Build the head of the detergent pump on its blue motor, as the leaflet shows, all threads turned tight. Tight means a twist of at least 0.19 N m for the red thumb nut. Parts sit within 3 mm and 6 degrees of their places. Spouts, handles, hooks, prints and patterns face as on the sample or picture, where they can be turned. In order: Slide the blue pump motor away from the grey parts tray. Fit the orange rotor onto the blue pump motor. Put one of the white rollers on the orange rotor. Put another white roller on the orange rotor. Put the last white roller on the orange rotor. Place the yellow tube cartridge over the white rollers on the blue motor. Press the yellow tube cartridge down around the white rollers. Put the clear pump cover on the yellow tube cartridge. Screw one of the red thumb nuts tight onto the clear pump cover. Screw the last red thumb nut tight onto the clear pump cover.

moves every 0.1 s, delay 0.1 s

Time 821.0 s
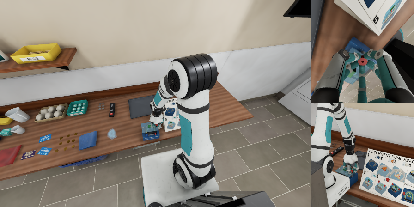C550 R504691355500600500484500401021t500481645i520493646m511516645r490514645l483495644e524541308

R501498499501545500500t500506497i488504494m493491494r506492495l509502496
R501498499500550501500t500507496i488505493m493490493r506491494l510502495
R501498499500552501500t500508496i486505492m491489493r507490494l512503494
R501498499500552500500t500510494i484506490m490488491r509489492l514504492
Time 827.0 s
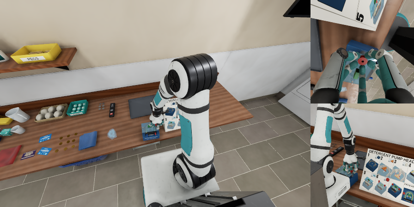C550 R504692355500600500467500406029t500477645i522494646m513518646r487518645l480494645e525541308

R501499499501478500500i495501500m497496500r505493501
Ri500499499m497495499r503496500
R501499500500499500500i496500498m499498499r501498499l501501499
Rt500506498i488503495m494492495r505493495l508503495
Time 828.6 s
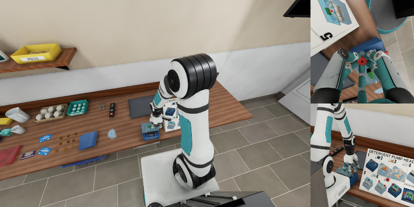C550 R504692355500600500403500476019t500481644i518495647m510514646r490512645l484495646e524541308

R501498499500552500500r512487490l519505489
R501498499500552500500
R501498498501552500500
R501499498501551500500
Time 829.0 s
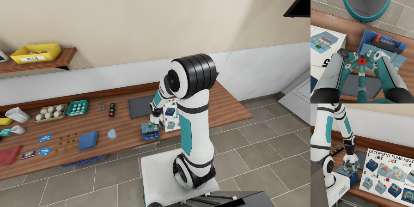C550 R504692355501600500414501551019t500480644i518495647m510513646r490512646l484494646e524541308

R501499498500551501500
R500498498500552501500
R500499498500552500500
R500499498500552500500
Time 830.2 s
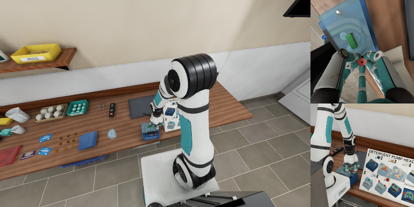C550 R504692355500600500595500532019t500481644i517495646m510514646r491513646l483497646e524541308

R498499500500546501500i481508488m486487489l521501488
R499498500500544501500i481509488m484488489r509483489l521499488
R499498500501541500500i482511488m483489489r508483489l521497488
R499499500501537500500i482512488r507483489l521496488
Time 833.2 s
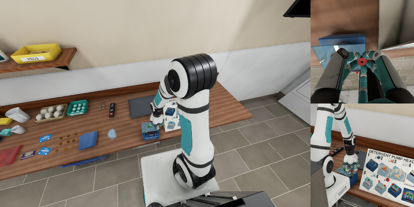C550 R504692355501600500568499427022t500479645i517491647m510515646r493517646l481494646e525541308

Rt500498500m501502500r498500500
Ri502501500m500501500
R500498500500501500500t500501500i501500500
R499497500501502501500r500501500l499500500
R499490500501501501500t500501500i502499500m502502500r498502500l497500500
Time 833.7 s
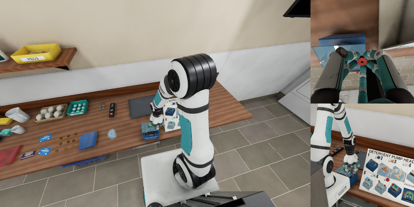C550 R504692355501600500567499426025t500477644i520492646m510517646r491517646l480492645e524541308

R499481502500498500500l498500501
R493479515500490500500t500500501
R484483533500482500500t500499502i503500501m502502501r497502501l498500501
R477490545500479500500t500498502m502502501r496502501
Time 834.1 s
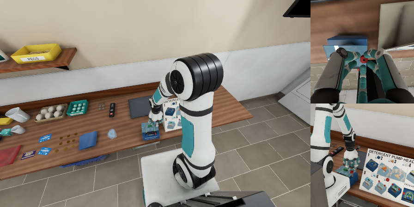C549 R501685360500600500574500433028t500478645i521491646m512518645r489519646l478492646e526540305

R475494550500481500500t500497501i502501500m502502501l498500500
R476497552500479500500
R479498552500474500500i501501500m501501500
R488499550500468500500
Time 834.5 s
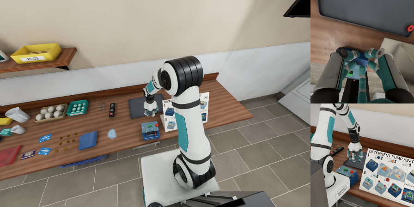C550 R490683382501600500592499460034t500475646i523492646m514520646r486521647l476492646e521546315

R499499548501464501500
R513499543501462501500
R525499537501462500500
R538499531500462500500
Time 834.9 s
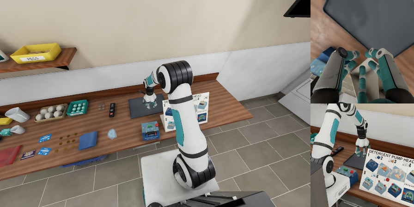C550 R492683402500600500599500513035t500475646i524492647m514521646r486521647l476492646e519555326

R548499526500463500500
R553503521500464500500
R553508518501464500500
R549521516500465500500
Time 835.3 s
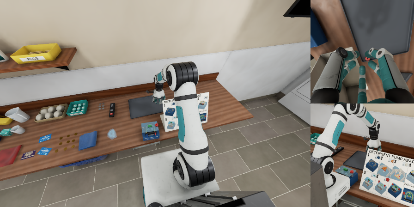C550 R511684413500600500578500563035t500475646i524492647m514521646r486521647l476492646e527559333

R543532514500466500500
R531541509500471500500
R520545506501478500500
R510539502501487499500
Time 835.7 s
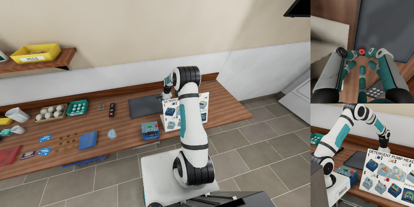C550 R527699418500600499542501591035t500475646i524492647m514521646r486521647l476492646e534568341

R504527500501494499500
R501513499501497500500
R500504499
hold
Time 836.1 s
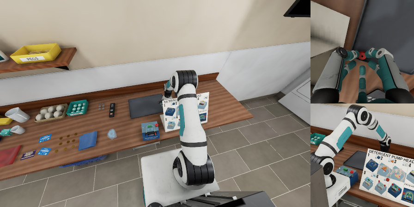C550 R529709419500600500533500594035t500475646i524492647m514521646r485521647l476492646e535575346

hold
R501499499
hold
R500502499
R499509499
R497514499
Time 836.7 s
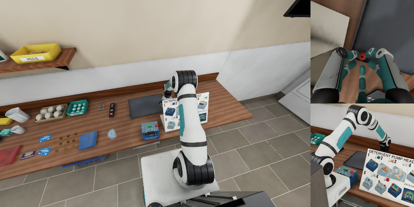C550 R529710419500600500533499594035t500475646i524492647m514521646r485521647l476492646e535576346

R494510499
R492505498t500502500i497501500m499498500r502497500l502501500
R491504497t500505500i495501500m497495500r503496500l505502500
R493504498t500509500i495502500m495493500r503495500l509503500
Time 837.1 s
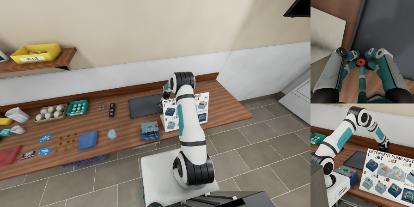C550 R526715419500600500533500594032t500476646i523493647m514520646r486520647l477493646e533579347

R497502499t500504500i495502500m498496500r503495500l505501500
Rt500504500i495502500m497496500r503495500l505501500
Rt500502499i496501498m498497498r502496498l503501498
Rt500505497i493502496m495493496r505493495l508503496
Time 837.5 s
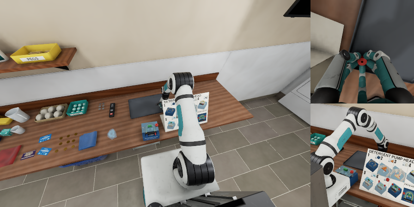C550 R524716419500600501533499594023t500481647i518495647m511516647r489516648l482494647e532579348

Rt500509495i489503493m492490493r507489492l512504493
Rt500507496i492503495m494492495r506491494l510503494
R501495499t500505497i495502497m496495496r504493496l508503496
R501484499
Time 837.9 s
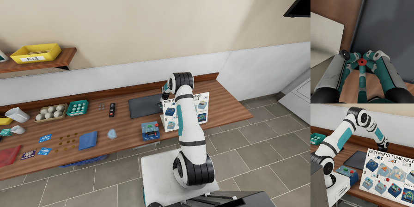C550 R524716418500600500533500594021t500482646i516494646m511514646r490515646l483494646e532579348

R495473499501493500500l507502496
R481465498504479500500r503493496
R467466496507467500500
R458472495511462499500
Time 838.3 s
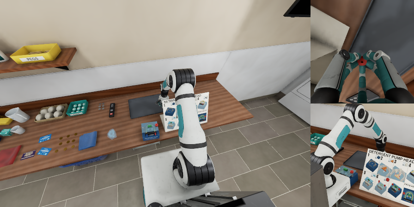C550 R519704418500600505513496599021t500481646i517494646m511515646r489515646l482494646e531572343

R456480495513461499500t500507497i493503496m495493496r505492495l509503495
R458484496514461498500i492503496m494492496r505491495l511504495
R463486497515461497500t500508496i492503495m494492495r506490494l511504494
R467488496516461496500
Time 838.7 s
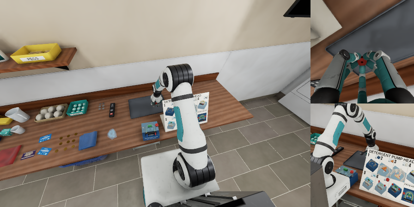C550 R500696417495597523456477587021t500482646i516494646m511514646r489515646l483494646e524563335

R470489494516462494500
R474489492515462492500i492503496r505490494
R477490489513462490500
R479491486509463489500
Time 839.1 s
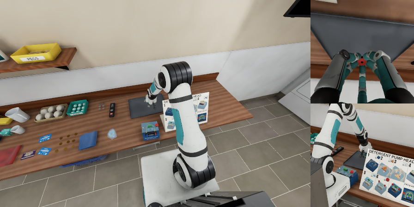C550 R487691415486591539415469542021t500482646i516494645m511514646r490515646l483494646e520557329

R482491483506464487500
R484491481506464486500
R486493478506463486500
R488493476505463486500
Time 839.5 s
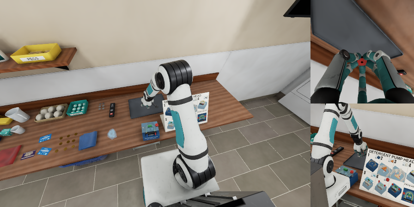C550 R479688408482590540402486487021t500482646i516494645m511514646r490515646l483494646e517554324

R490493475504463485500
R492493472501463484500
R495494468497463484500
R497495464494462484500
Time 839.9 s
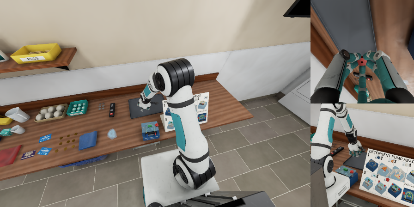C550 R475685396483593533423508437021t500482646i516494645m511514646r490515646l483494646e516550318

R499495461493461484500
R501495458492461485500
R502495455491461487500
R503496450491461489500
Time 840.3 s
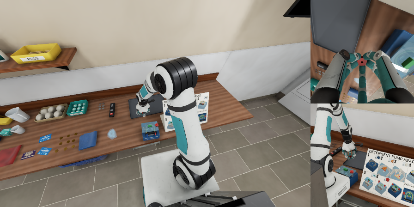C550 R474684378491598515473512404021t500482646i516494645m511514646r490515646l483494646e516546312

R503497447492462491500
R503500447493464494500t500508496i493504497r504489495l511503494
R502505454495468496500
R502509470497477498500
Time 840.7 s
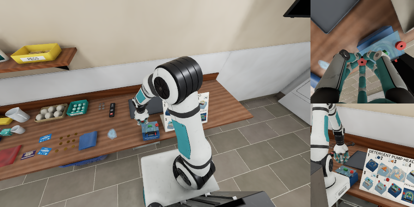C550 R476684356499600502529502404021t500482646i517495646m510515646r489515646l483494646e516542305

R502509485499486499500
R501505495
hold
hold
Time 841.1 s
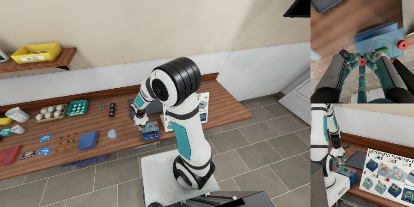C550 R476687350500600500545500411021t500482646i517495646m510515646r489515646l483494646e514542303

Rt500509496i493502496l511504494
R502501500
R503504500
R504507500
R503506500
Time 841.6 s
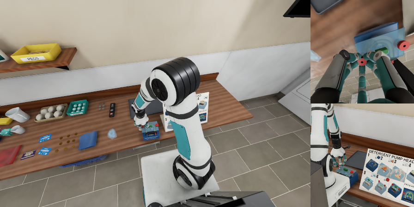C550 R476688350500600500545500411021t500482646i516495646m510515646r489515646l483494646e514543304

R502504500
R501504499
R501504499
hold
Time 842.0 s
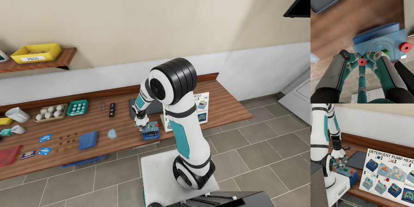C550 R476690350500600500545500411021t500482646i516495646m510515646r489515646l483494646e513544305

hold
R501501499500513500500
R501500499500528500500i493502497m495491495r506489494l511505494
R501500500500541500500
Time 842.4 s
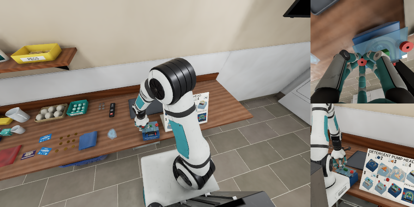C550 R476691351500600500539500408021t500482646i516495646m510515646r489515646l483494646e512544306

R501501500500549500500
R501500500500552500500
R501500500500553500500t500508495m493492495r504488494l511502494
R501500500500553500500
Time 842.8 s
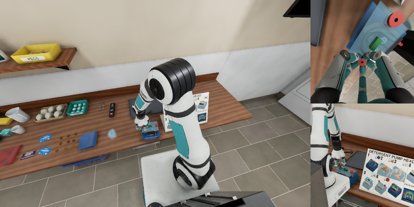C550 R476691351500600500473500404021t500482646i516494646m511514646r490516646l483496646e512544306

R501500500500553501500
R501500500500553501500
R501500500500553500500i493504496r503488494
R501500500500553500500
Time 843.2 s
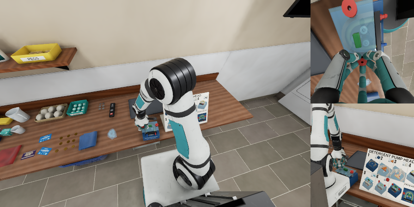C550 R476691350500600500413500451021t500482645i517494646m511514646r490516646l483495646e512544306

R501500500500552500500
R502500500500552500500
R502500500500553500500
R501499500500553500500
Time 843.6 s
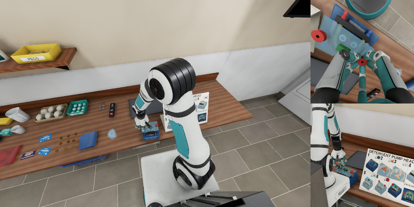C550 R476691350500600500403500526021t500482645i517494646m511514646r490515646l483495645e512544306

R501499500500553500500
R502500500500553500500
R502499500501553500500
R502499500501553500500
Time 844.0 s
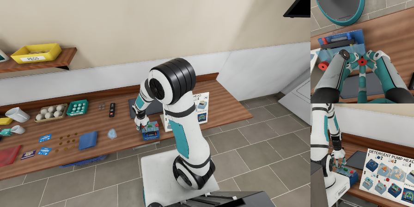C550 R476691350500600500450500586021t500482645i517494646m511514646r490515646l483495646e512544306

R502499500500552500500i493505496m492493495r502488494l510502495
R502499500500552500500
R502499500500553500500
R502499500500553500500
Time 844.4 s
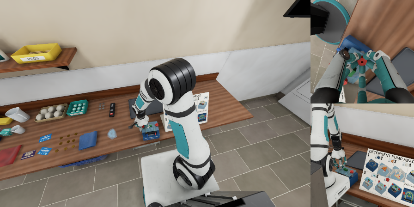C550 R476691350500600500525500597021t500481646i517495646m510515646r489514646l483494646e513544306

R502499500500552500500
R502499499501552500500i493503496m494492495r504490494l510505494
R502499499501553500500
R502499499500553500500
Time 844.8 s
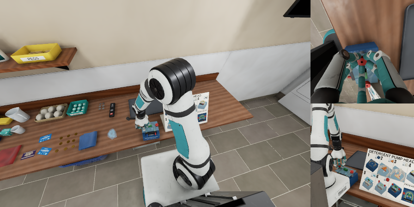C550 R476691350500600500586500552021t500481646i517495646m510515646r488514646l483493646e512544306

R502499499500552501500
R502499499500552500500i494502497m495492495r505490494
R502498499500549500500t500505497i497501498m497495497r503494497l506502497
R501498499500541500500t500501500i500501500m499500500r500499500l501500500
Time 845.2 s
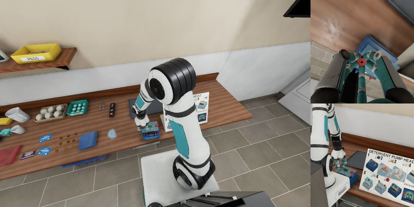C550 R476691350500600500597500476021t500481646i516494646m510514646r488514646l483494646e513544306

R501499499500529500500t500499500i500501500m500501500r499500500l500499500
R501499500500514500500i501500500m500501500r499500500l499500500
R501499500501498500500t500499499r499500499
R501499499501481500500i501500500m500501500r499500500l499500500
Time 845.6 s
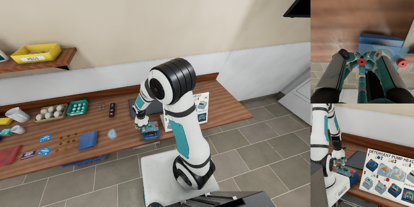C550 R476691350500600500578500437024t500480646i518494646m511516646r488516646l481493646e512544306

R501499499500467500500t500497500i503499500m502503500r498502500l498499500
R501499499500456500500l497499499
R501499500500450500500l498499500
R501499499500448500500i503499500m501501500
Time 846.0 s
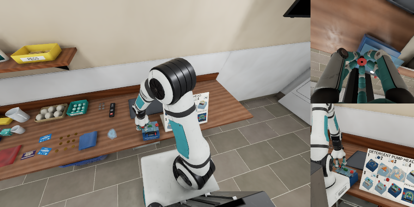C550 R476691350500600500597500476029t500477646i520493646m512518646r486517646l479493646e513544306

R501499499500448500500m502501500r500501500l499500500
R501499499500448500500t500499500r500502500l499500500
R502499500500448500500t500499500i502500500
R502499499500448500500t500499501i501500501m501501501
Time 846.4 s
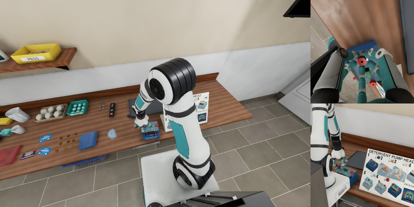C550 R476691350500600500586500551031t500476646i522493646m514519646r486519646l478492646e512544306

R501499499500448500500t500499501
R501499499500448500500l499500500
R501499500500448500500
R501499500500448500500
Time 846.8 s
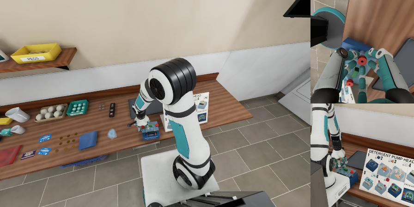C550 R476691350500600500525500597034t500475647i524492647m515520647r486520646l477492646e513544305

R501499499500448500500
R501499499500448500500
R501499499500448500500
R501499499500448500500
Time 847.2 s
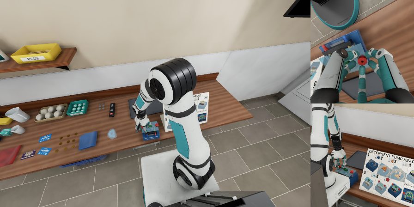C550 R476691350500600500450500587034t500475647i523492647m515520647r486520646l476492646e513544306

R501500499500448500500
R501499499500448500500
R501499500500448500500
R502499500500448500500
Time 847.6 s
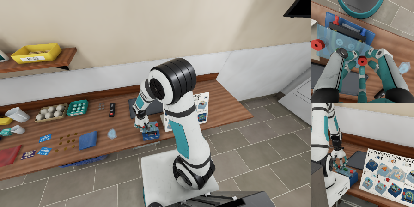C550 R476691350500600500404500527034t500475647i523492647m515520647r486520646l476492646e513544306

R502499499500448500500
R501499499501448500500
R501499499501448500500
R501499499500448500500
